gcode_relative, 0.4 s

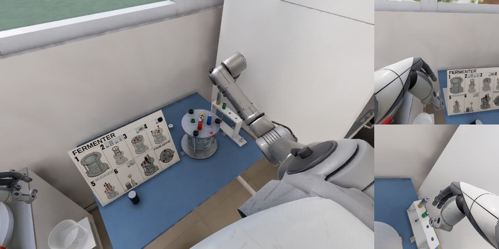R 625 -620 1051, 0 2 -100, 64 -77 -1, 34, tips 14 26 134, 26 75 135, 7 76 135, -11 44 71. L 538 203 1123, 12 -56 -82, -98 -21 0, 18, tips 16 -27 122, 18 -75 123, 7 -47 80, -11 -43 71. Base. Head -34 48. Camera 121 -44 1618, 55 -37 -75, -56 -83 0

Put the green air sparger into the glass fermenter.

T1 G91 G1 X10.7 Y-24.9 Z-51.2 A0.1 B0.2 C-4.6 S33.6
T2 G91 G1 X0.0 Y0.0 Z0.0 A0.0 B0.0 C0.0 S17.4
